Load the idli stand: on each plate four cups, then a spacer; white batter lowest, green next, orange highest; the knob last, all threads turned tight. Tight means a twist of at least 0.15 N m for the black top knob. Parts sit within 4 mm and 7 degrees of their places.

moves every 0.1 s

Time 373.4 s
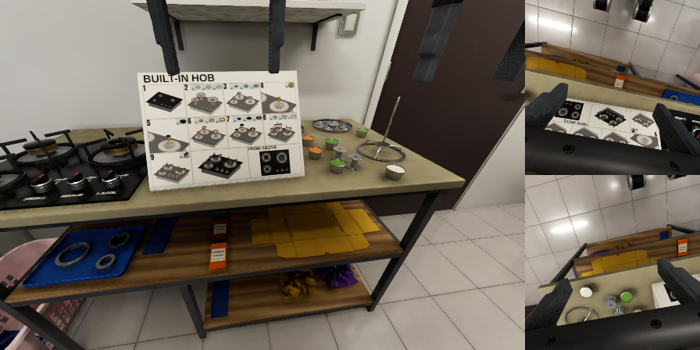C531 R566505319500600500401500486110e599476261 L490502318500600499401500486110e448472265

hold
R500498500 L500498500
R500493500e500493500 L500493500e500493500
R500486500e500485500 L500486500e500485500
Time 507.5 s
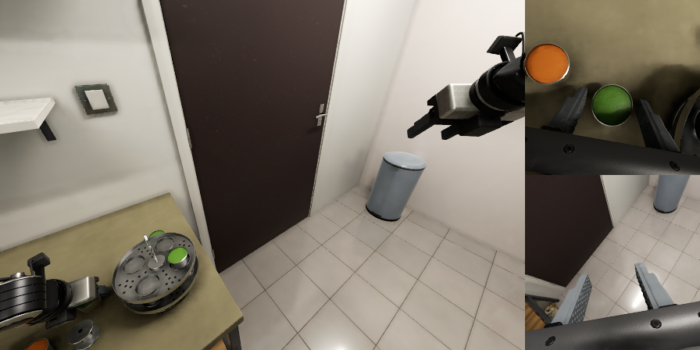C531 R590534351508571570599500488057e626534266 L392628313478587544589500546064e374538239

L500500500500500500460
hold
hold
L500500500500500500490
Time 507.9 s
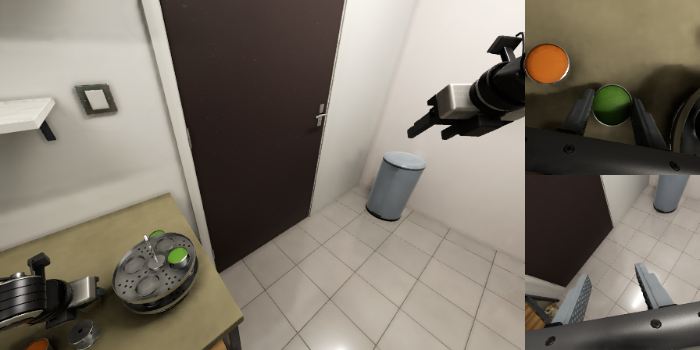C531 R590534351508571570599500488057e625534266 L392628313478587544589500546046e374538239

L500496500500500500490
L500488500500500500490
L501478502500502501500
L504470503500505501500
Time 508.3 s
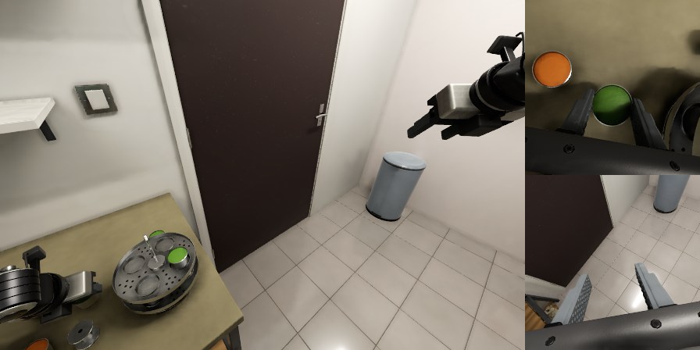C531 R590534351508571570599500488057e626534266 L393622314478587544590500544046e373537237

L509463505500509500500
L514456508500512500500
L519457510500513500500
L523464511500512500500
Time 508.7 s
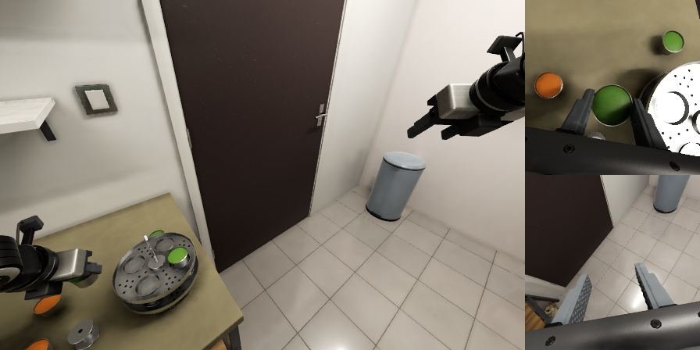C531 R590534351508570570599500488057e625534266 L399604317486587548596500528046e373533232

L526476513500512500500
L531489516500513500500
L533499516500513500500e506494526
L532505515500512499500e507495527
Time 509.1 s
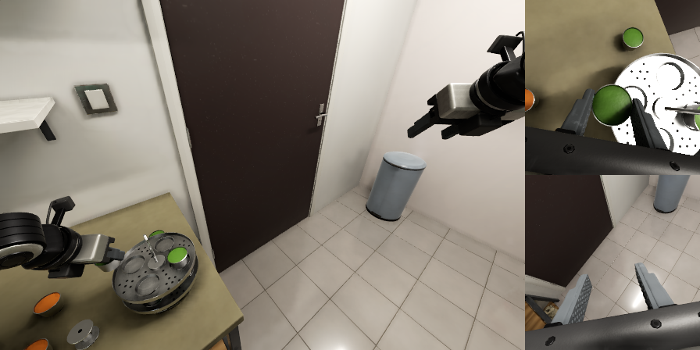C531 R590534351508571570599500488057e625534266 L413600323495587549600500510046e374530240

L526506512501510499500e506496521
L520506508500508500500e504500515
L512504505500505500500e504501511
L505502502
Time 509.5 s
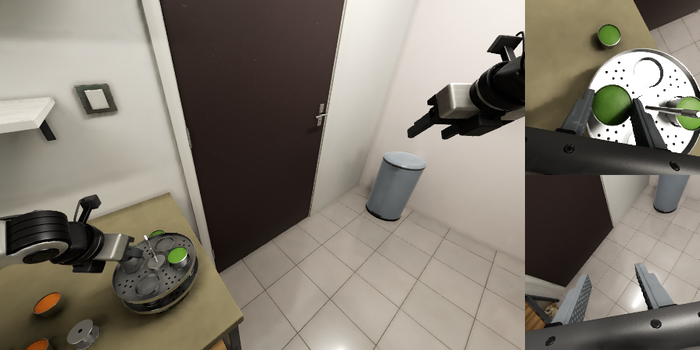C531 R590534351508571570599500488057e625534266 L420602327500587550600500500046e376530247

hold
hold
hold
hold
L500505500
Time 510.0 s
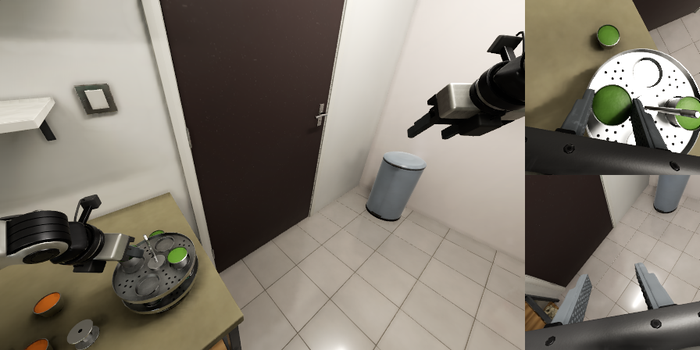C531 R590534351508571570599500488057e625534266 L420602327500587550600500500046e376530247

L500510500
L500511500
L500509500
L500506500
